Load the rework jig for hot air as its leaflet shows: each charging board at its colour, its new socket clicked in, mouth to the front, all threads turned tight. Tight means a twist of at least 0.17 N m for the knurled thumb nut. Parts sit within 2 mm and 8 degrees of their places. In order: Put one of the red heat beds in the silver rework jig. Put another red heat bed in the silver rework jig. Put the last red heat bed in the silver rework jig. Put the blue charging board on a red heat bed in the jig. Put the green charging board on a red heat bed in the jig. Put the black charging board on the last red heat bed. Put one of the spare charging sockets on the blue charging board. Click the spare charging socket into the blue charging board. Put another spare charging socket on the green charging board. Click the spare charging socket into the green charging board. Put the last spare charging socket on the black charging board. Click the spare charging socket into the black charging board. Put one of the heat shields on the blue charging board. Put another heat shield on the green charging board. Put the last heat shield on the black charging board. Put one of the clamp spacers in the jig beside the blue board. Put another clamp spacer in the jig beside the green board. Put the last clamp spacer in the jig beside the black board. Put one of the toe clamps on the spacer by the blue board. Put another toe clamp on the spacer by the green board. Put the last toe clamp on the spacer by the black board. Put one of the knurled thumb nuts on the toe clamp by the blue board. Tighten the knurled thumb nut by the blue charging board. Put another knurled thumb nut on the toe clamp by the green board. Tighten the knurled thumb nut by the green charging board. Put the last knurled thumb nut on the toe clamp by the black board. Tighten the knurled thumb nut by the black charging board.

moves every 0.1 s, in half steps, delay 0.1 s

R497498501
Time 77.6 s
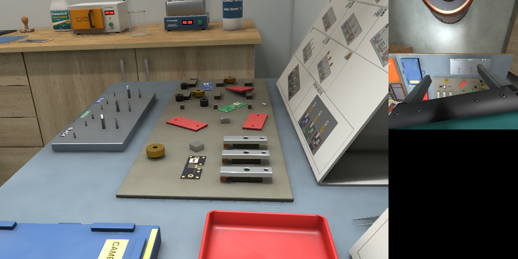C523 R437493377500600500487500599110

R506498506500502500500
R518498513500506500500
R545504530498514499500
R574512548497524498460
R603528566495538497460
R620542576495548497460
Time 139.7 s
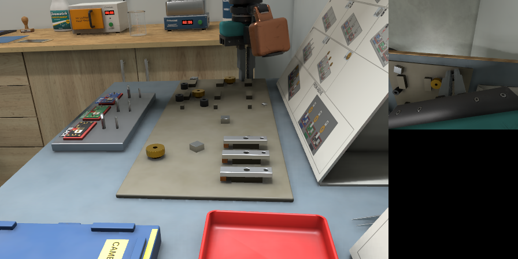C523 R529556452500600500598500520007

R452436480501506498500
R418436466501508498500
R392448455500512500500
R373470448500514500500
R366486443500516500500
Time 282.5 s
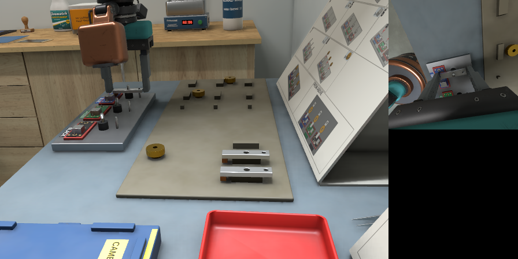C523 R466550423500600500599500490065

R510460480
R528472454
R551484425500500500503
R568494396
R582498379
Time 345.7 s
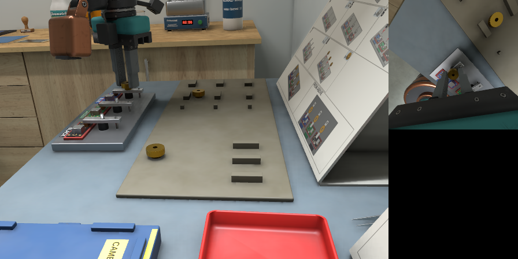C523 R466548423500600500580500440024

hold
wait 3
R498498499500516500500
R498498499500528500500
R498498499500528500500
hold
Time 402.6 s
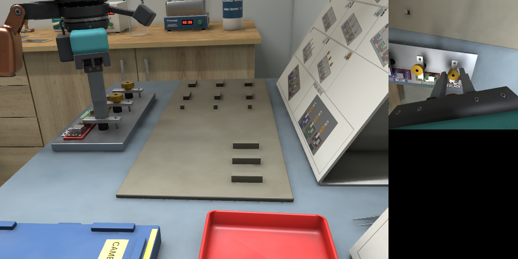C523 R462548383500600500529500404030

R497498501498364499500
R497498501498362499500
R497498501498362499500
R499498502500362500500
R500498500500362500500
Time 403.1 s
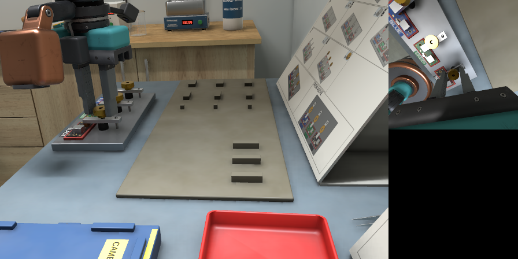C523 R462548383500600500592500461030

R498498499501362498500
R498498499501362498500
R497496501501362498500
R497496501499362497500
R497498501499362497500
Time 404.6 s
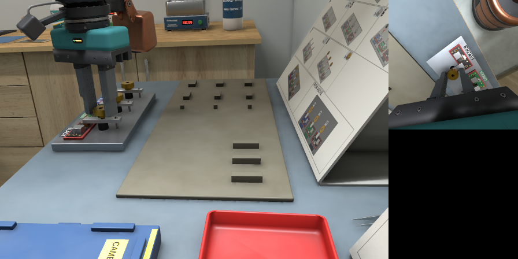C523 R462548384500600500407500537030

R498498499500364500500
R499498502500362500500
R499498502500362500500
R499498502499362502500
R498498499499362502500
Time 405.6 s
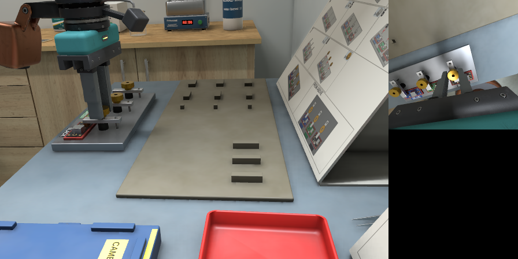C523 R462548383500600500479500402024

hold
R499498502500500500504
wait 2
R499498502500546500500
R499498502500592500500
R499498502500628500500
R499496502500638500500
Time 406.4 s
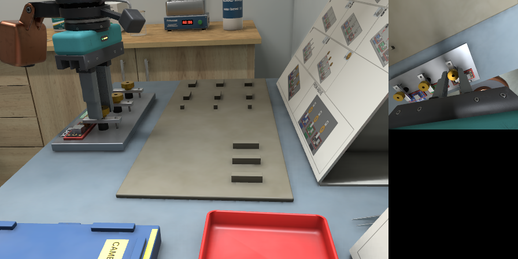C523 R462548383500600500461500408024

R499496502501640498500
R499496502501640498500
R499496502501640498500
R499496502500638500500
R499496502500638500500
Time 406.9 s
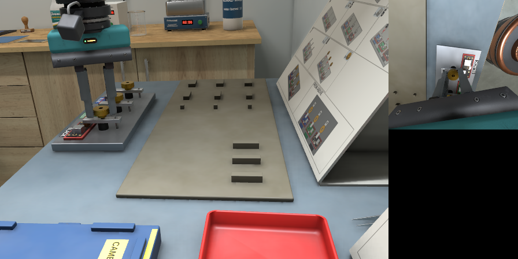C523 R462548383500600500401500485024

R499496502500638500500
R499496502501640498500
R499496502499640497500
R497496501498640499500
R497496501500638500500
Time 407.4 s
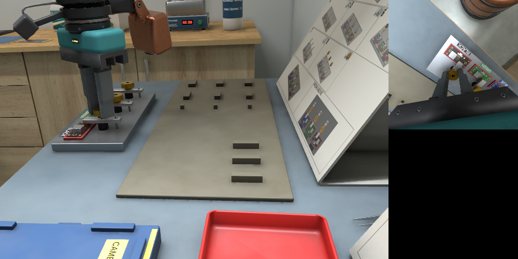C523 R462548383500600500435499576024

R497496501500638500500
R497496501500638500500
R499496502500638500500
R499496502500638500500
R499496502500638500500
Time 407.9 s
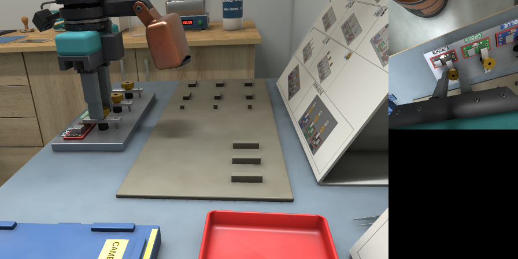C523 R462548383500600501531499595024

R499496502500638500500
R499496502500638500500
R499496502500638500500
R499496502500638500500
R499496502500638500500
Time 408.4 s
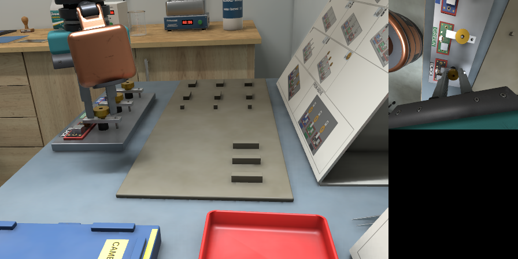C523 R462548383500600500594499533024

R499496502502638501500
R499496502502638501500
R499496502502638501500
R499496502502638501500
R499496502502618501500
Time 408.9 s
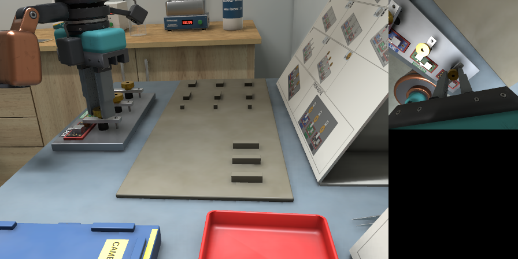C523 R462548383501600500571500429024

R499496502502576501500
R499496502502534501510
R499496502500508500506
hold
hold
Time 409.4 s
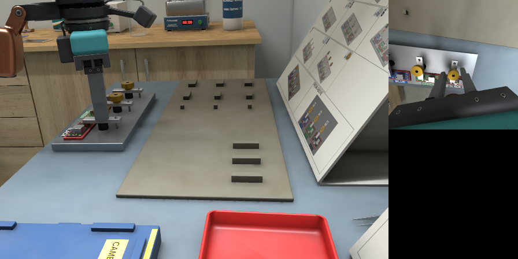C523 R462548383500600500524500403033

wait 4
R498498499
hold
hold
hold
R497498501500454500500
R497498501500408500500
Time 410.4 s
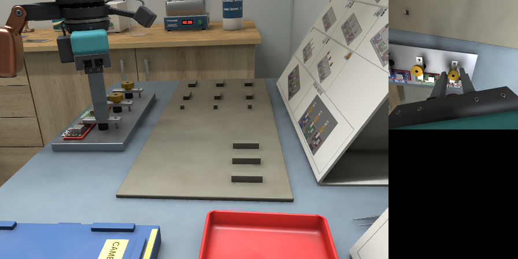C523 R462548383500600500525500403030

R498496499500370500500
R498496499500360500500
R498496499500358500500
R497498501500358500500
R497498501500360500500
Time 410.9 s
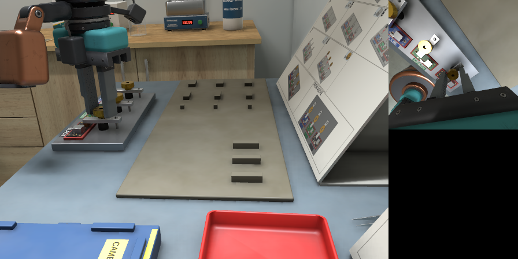C523 R462548383500600500588500453030

R497498501499360497500
R497498501499360497500
R497498501501358498500
R497498501500358500500
R500498500500358500500
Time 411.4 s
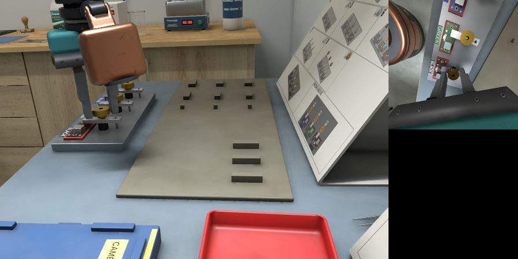C523 R462548383500600500585500552030

R498496499501360498500
R498496499501360498500
R497498501501360498500
R497498501500360500500
R497498501500360500500
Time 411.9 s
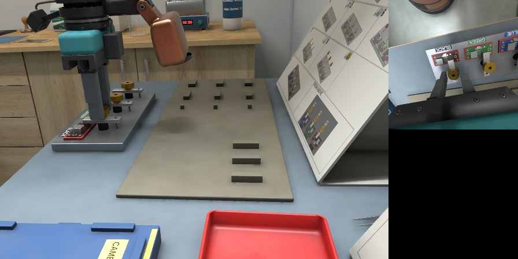C523 R462548383500600500498500600030

R498498499500358500500
R500498500501358498500
R500498500501358498500
R500498500500360500500
R498498499500360500500
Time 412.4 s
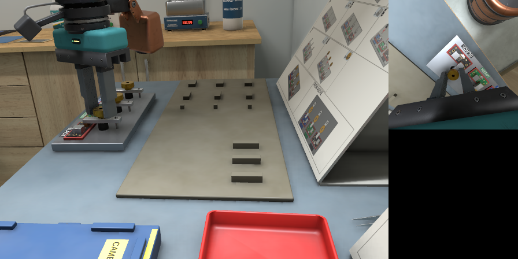C523 R462548383500600500413500548030

R497498501500360500500
R497496501500358500500
R497496501500358500500
R500498500499358502500
R500498500499360502500
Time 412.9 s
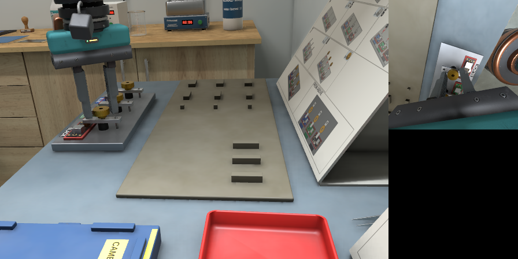C523 R462548383501600500414501449030

R500498500498368499495
R497498501500406500500
R497498501500450500495
R497498501500484500495
hold
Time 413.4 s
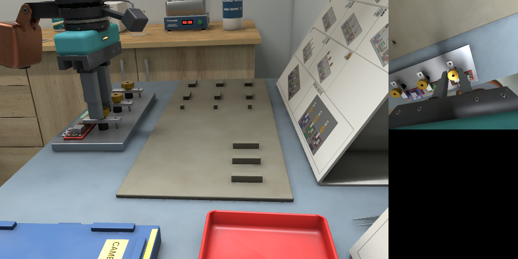C523 R462548383500600501479501402024

R498498499500500500495
hold
R498498499500500500504
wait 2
R497498501500548500500
R497498501500594500500
R497498501500630500500
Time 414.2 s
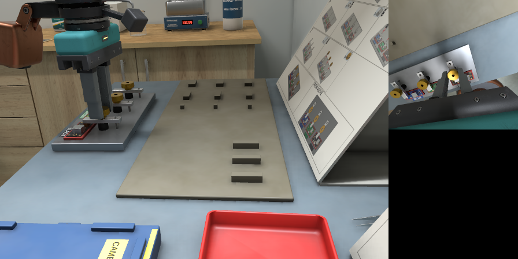C523 R462548383500600501468501405024

R498498499500638500500
R498498499500640500500
R498498499500642500500
R497498501500642500500
R497498501500642500500
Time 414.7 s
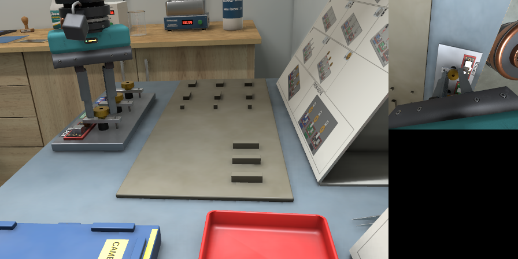C523 R462548383500600500403500477024

R497498501500640500500
R498498499500640500500
R498498499500640500500
R498498499500642500500
R498498499500642500500
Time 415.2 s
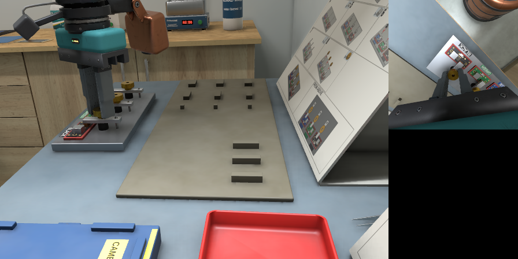C523 R462548383500600500431500572024

R498496499500642500500
R498496499500640500500
R498496499500640500500
R498496499498642499500
R498496499498642499500
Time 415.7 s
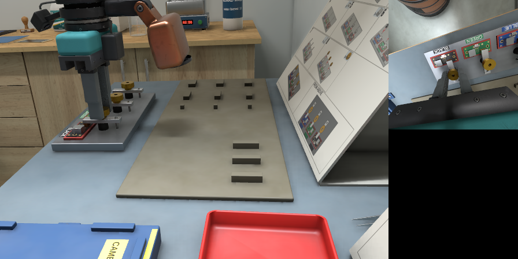C523 R462548383500600501528500596024

R498496499500642500500
R498496499500640500500
R498496499500640500500
R498496499499642502500
R498496499499642502500
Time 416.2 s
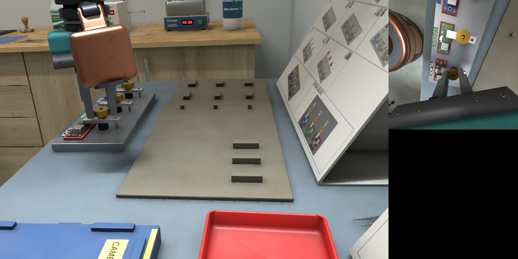C523 R462548383500600501597499524024

R498496499499642502500
R498496499499640502500
R498496499500640500500
R498496499500640500500
R498496499502634501500
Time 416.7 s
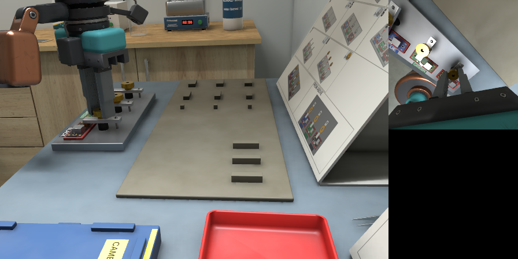C523 R462548383501600500570500428024

R498496499502596501500
R498496499502550501510
R498496499500516500506
hold
hold
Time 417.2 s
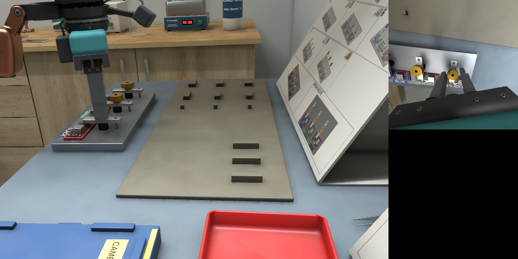C523 R462548383500600500524500403030

hold
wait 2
R497498501500452500500
R497498501500406500500
R497498501500370500500
R497498501500362500500
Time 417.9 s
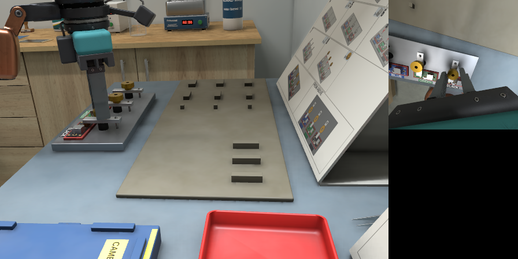C523 R462548383500600500544500410030

R499498502500360500500
R499496502498358499500
R498496499498358499500
R498496499498358499500
R497498501500358500500
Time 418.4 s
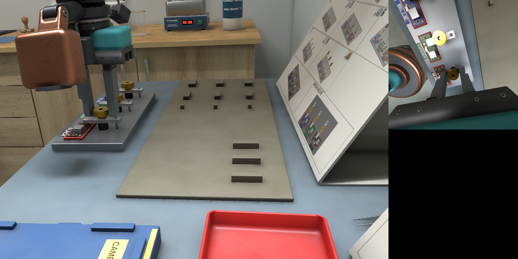C523 R462548383500600500600500492030

R497498501501358498500
R497498501501358498500
R498498499501360498500
R498498499500360500500
R500498500500360500500
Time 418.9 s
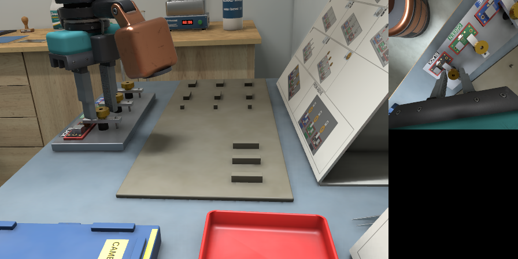C523 R462548383500600500557500582030

R497496501500358500500
R497496501501358498500
R497498501501358498500
R498498499501360498500
R498498499500360500500
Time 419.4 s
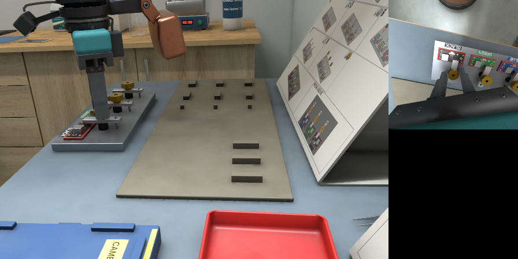C523 R462548383500600500457500590030

R498498499500360500500
R499498502500358500500
R499498502500358500500
R499498502500358500500
R498498499500360500500
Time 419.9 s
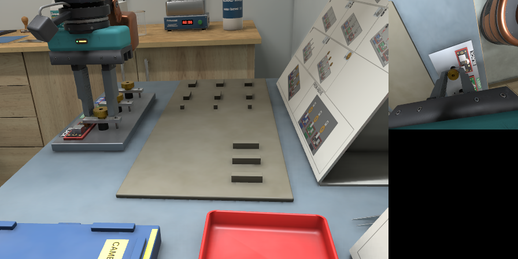C523 R462548383500600500400500509030

R498498499500360500500
R498498499500360500500
R497496501499358502500
R499496502497366501495
R499498502498404499500
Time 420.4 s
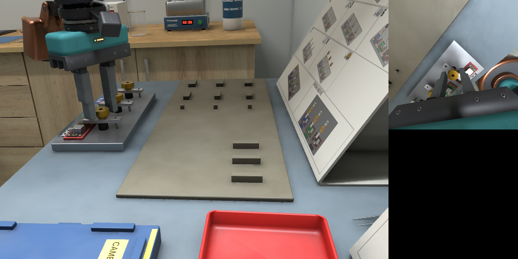C523 R462548383500600501442501419030

R500498500500450500495
R498498499500484500495
hold
R498498499500502500495
R498498499500502500504
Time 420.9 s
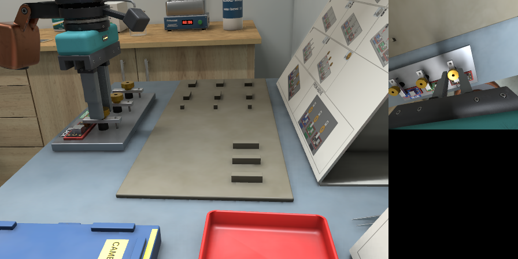C523 R462548383500600500481500402024

hold
hold
R498498499500546500500
R498498499500592500500
R498498499500630500500
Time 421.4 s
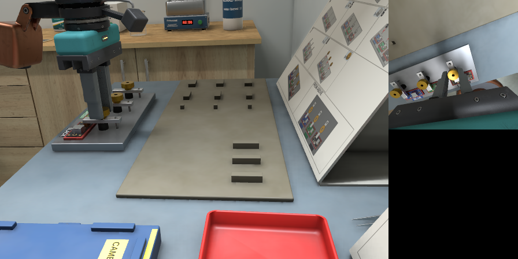C523 R462548383500600500469500405024

R498498499500640500500
R498498499500642500500
R498498499500642500500
R498498499500642500500
R498498499500644500500
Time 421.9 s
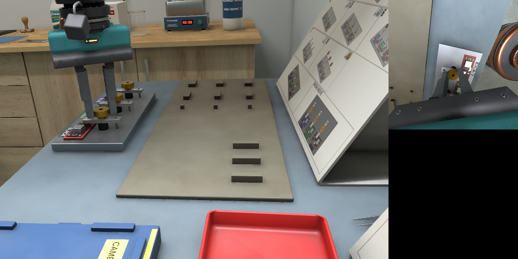C523 R462548383500600500403500476024

R498496499500644500500
R498496499500644500500
R498496499500642500500
R498496499500642500500
R498496499500640500500
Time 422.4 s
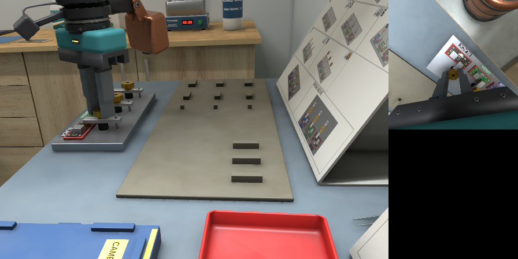C523 R462548383500600500431499573024

R498496499498640499500
R498496499498640499500
R498496499498642499500
R498496499500642500500
R498496499500642500500
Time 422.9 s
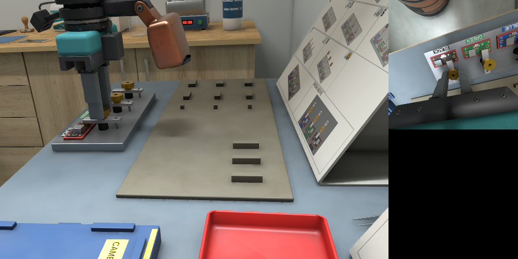C523 R462548383500600501528499596024

R498496499500640500500
R498496499499640502500
R498496499499642502500
R498496499499642502500
R498496499499642502500
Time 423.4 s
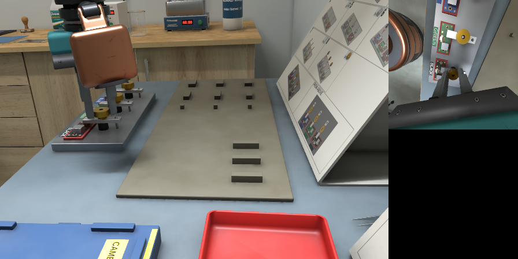C523 R462548383500600501597499524024

R498496499499640502500
R498496499499640502500
R498496499500640500500
R498496499502642501500
R498496499502634501500
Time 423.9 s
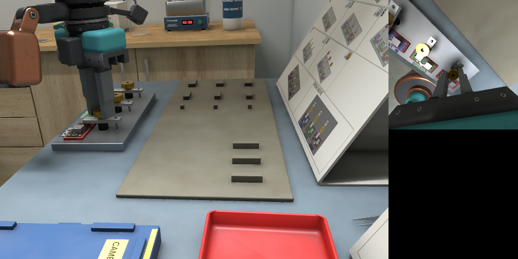C523 R462548383501600500570500429024

R498496499502596501500
R498496499500550500510
R498496499500516500506
hold
hold
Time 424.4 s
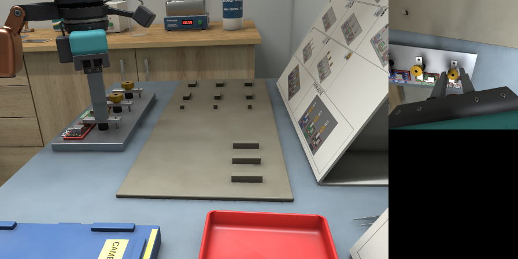C523 R462548383501600500524500403030

hold
hold
R497498501500454500500
R497498501500410500500
R497498501500374500500
R499496502500366500500
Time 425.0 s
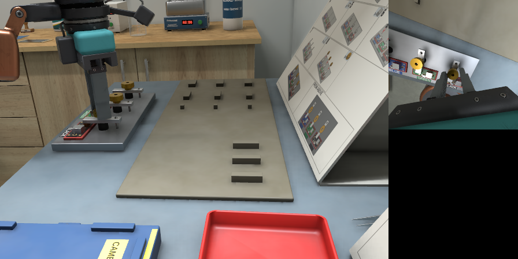C523 R462548383500600500552500415030

R499496502500364500500
R499498502498364499500
R497498501498364499500
R497498501498364499500
R498496499500364500500
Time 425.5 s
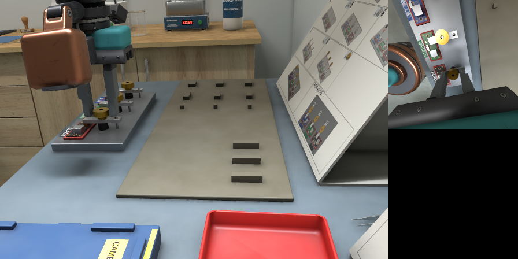C523 R462548383500600500600500498030

R498498499500364500500
R498498499501366498500
R497498501501366498500
R497496501501364498500
R497498501500364500500
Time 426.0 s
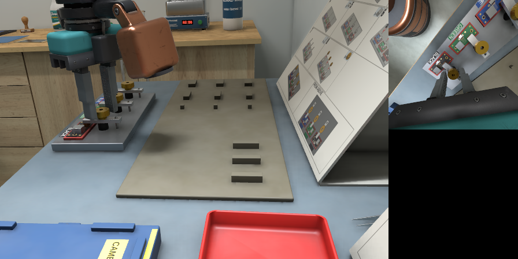C523 R462548383500600500556500583030

R498498499500364500500
R498498499500364500500
R498498499501364498500
R497496501501364498500
R497498501501366498500
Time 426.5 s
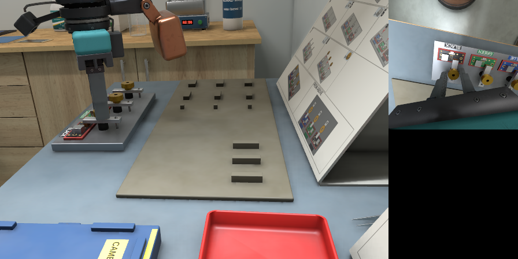C523 R462548383500600500469500595030

R499498502500378500470
R500498500500418500500
hold
hold
hold
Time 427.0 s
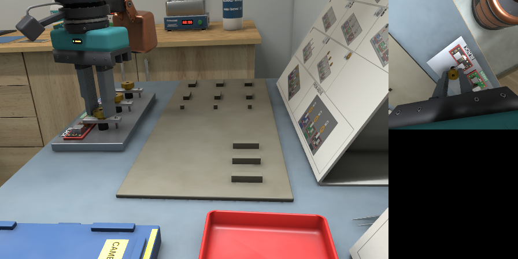C523 R462548383500600500412500547024

R499498502500500500500
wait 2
R497498501500546500500
R498498499502592501500
R498498499502628501500
R500498500500638500500
R500498500500638500500
